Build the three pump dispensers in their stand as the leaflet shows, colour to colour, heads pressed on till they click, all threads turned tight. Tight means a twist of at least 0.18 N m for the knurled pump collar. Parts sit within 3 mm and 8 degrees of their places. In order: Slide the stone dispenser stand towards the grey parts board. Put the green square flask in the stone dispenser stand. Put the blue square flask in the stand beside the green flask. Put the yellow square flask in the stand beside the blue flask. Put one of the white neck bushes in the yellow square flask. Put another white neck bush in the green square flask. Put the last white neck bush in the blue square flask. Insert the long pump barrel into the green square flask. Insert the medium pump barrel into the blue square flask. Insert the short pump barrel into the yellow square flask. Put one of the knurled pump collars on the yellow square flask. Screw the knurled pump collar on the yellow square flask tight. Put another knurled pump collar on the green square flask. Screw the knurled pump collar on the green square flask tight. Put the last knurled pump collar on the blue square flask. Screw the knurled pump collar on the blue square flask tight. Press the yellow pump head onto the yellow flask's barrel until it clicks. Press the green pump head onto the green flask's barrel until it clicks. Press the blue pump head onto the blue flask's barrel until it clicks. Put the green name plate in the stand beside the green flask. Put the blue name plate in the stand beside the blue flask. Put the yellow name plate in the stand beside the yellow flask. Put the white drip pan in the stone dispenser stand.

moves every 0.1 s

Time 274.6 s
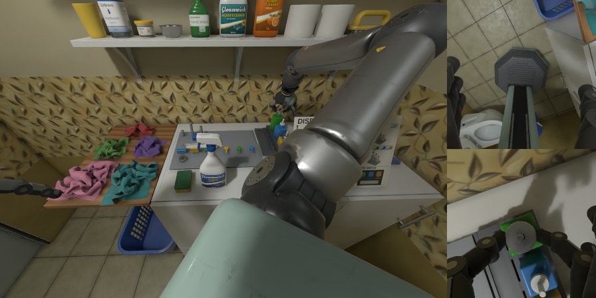C542 R577597434516587547596498472028t500476644i523577645m500522646r477578645e581508330 L402568275500600499550500587126t500576645i523426647m500426647r477426647e413486199 E439542

R499503499500523500500t500511496m500485495
R499502499500527500500t500510497m500485495
R499501499500525500500t500509497m500486495
R500501499500520500500m500486496
R501501499500512500500m500487496
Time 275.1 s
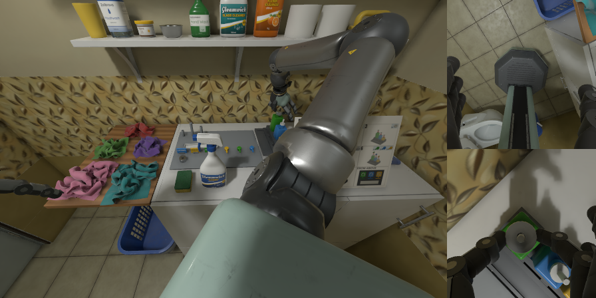C542 R577598434534587536575498434029t500475644i523577645m500522646r477578645e574511340 L402568275500600499550500587126t500576645i523426647m500426647r477426647e414486199 E439542

hold
hold
R501499498t500509498
R500499499500500500500
hold
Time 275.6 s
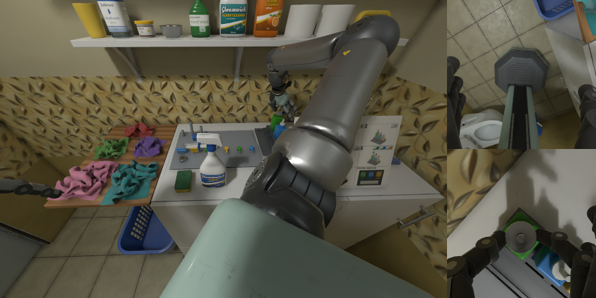C542 R577598434536587535573498431029t500475644i523577645m500522646r477578645e572512341 L402568275500600499550500587126t500576645i523426647m500426647r477426647e414486199 E439542

hold
R501499498
hold
R500499499
R500499499
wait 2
Rt500508498m500489497
Rt500503499m500496499
Rt500499500m500501500
hold
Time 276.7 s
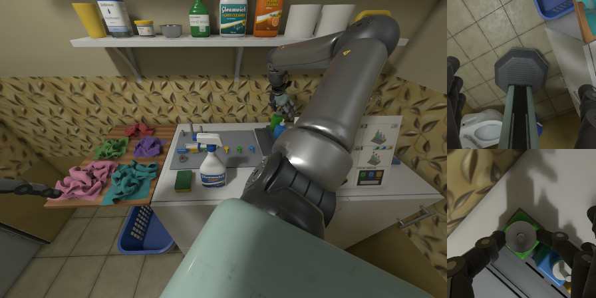C542 R577598434536587535573498431032t500474645i523577645m500524647r477578645e572512341 L402568275500600499550500587126t500576645i523426647m500426647r477426647e414486199 E439542

Rt500499500
Rt500499500m500501500
Rt500498500m500502500
Rt500496500m500504500
Rm500503500
Rt500498500i500502499r500502499
Ri500512494m500502500r500513493
R501499498500491500500i500517491r500518489
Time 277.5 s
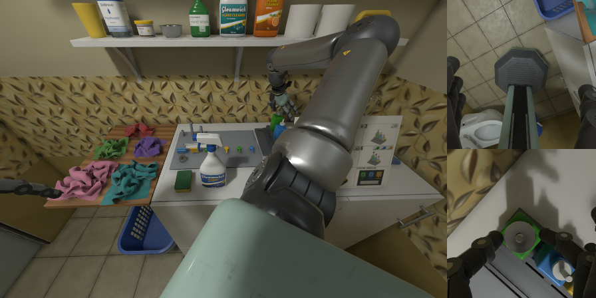C542 R577598434535587536574498433040t500470645i523584642m500528647r477585642e573512341 L402568275500600499550500587126t500576645i523426647m500426647r477426647e414486199 E439542

R502499497500481500500i500516490r500518488
R503498496500473500500i500512491r500512491
R502498496500467500500i500509493r500508494
R502499497501465500500i500507495r500505496
R502499498501465501500
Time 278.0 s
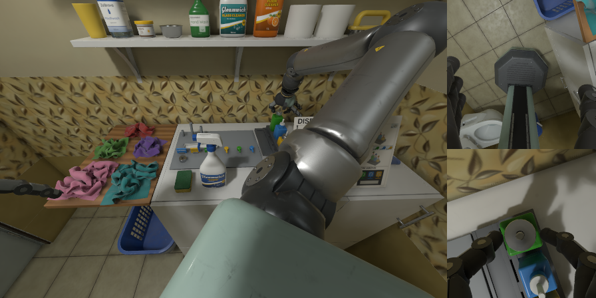C542 R578598434511587549599497483041t500470645i523602630m500529647r477602630e581508330 L402568275500600499550500587126t500576645i523426647m500426647r477426647e414486199 E439542

R503499499500466501500i500501499
R503499499500465500500r500502498e511506492
R502499499501468500500i500502498
R502498499501473500500
R502498498500484500500
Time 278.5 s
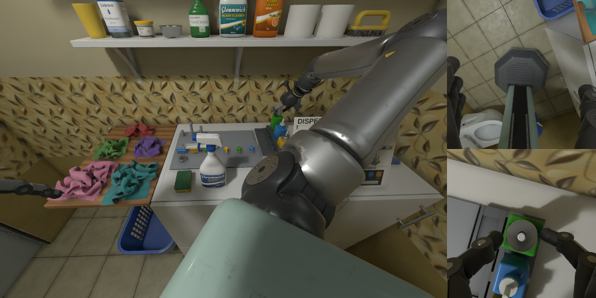C542 R578598434483587547592497539041t500470645i523601631m500529647r477601631e586510325 L402568275500600499550500587126t500576645i523426647m500426647r477426647e413486199 E439542

R501499498500494500500
Ri500503497
hold
Rt500501500i500502498m500499500r500502498
Rt500504500m500495500
Rt500505500
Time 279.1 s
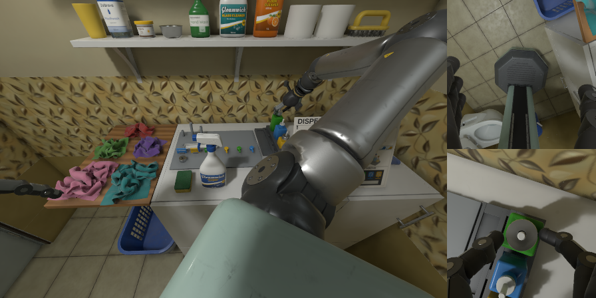C542 R578598434481587546591497541037t500472645i523600631m500526647r477601631e586510325 L402568275500600499550500587126t500576645i523426647m500426647r477426647e413486199 E439542

Rm500495500r500502498
Rt500505500m500495500
Rt500504500m500498500
Rt500501500m500497499
Rt500503499i500501499m500492498r500501499
Rt500507498i500498502m500487496r500497502
Rt500508497i500494505m500486495r500494505
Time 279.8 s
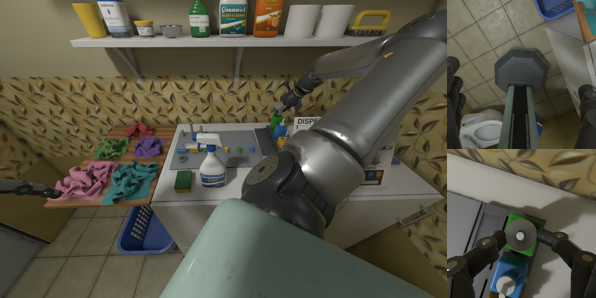C542 R578598434481587546591497541030t500475645i523599633m500523647r477598633e586510325 L402568275500600499550500587126t500576645i523426647m500426647r477426647e413486199 E439542

Rt500509497i500493505m500486495r500494505
R499499499500508500500i500493505m500487496r500495503
R498500498499519501500r500496503
R498500498499528501500i500494504r500497502
R498500499500533500500i500494504r500495503
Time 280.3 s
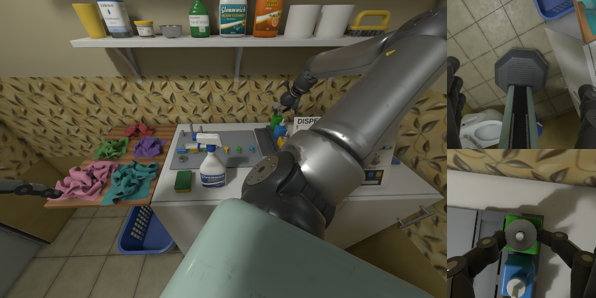C542 R578598434493587549599499517029t500476644i523590639m500522646r477590639e585509326 L402568275500600499550500587126t500576645i523426647m500426647r477426647e413486199 E439542

R497500499500534500500r500498501e491501512
R497500500500535500500r500498501
R497500500500536500500r500497502
R498500501500535500500
R498500501500531500500
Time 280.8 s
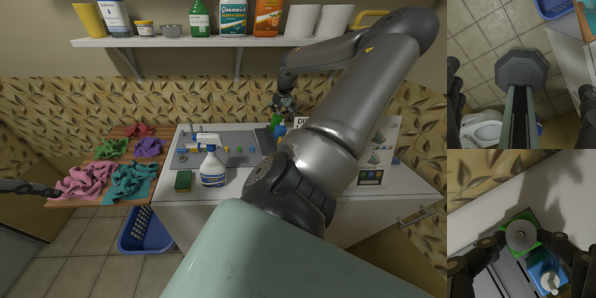C542 R577598434522587545591499459029t500476644i523585642m500522646r477586642e578509335 L402568275500600499550500587126t500576645i523426647m500426647r477426647e414486199 E439542

R499500500499527500500
R500500499499517500500r500501499
R501500499500507500500
R501500499
Rr500498501
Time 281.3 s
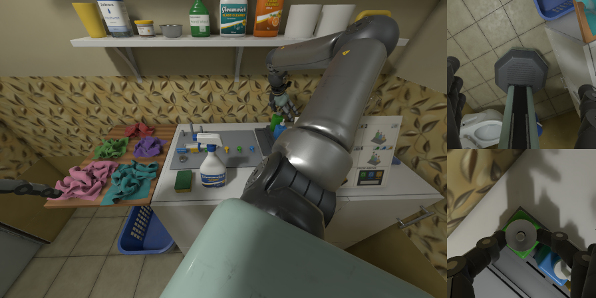C542 R577598434535587535572498431029t500476644i523585642m500522646r477585642e572512342 L402568275500600499550500587126t500576645i523426647m500426647r477426647e414486199 E439542

Rt500507498m500488497
Rt500503499m500495499r500499501
Rt500499500m500501500r500501499
hold
Rt500499500
Rt500499500m500501500
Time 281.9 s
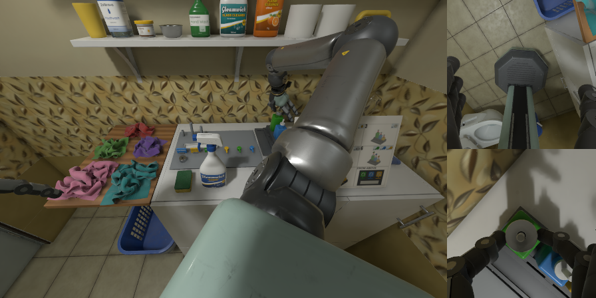C542 R577599434535587535572498431033t500474644i523585642m500524647r477585642e572512342 L402568275500600499550500587126t500576645i523426647m500426647r477426647e414486199 E439542

Rt500497500m500502500
Rt500496500m500504500
Ri500501499r500502500
Ri500509494r500509495
R500498498500499500500i500510493r500512492
R501497498500491500500i500511492r500511492
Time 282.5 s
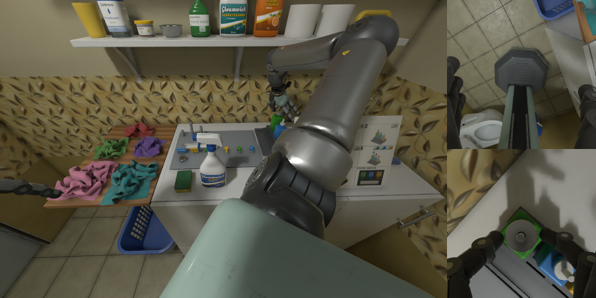C542 R577599434534587535574498433040t500470644i523593637m500528647r477594636e572512341 L402568275500600499550500587126t500576645i523426647m500426647r477426647e414486199 E439542

R502497498500481500500i500509493r500508494e515496485
R504497497501473500500i500508494
R505498497501468500500r500504496
R504498498500465500500r500503497
R503499499500465500500i500502498
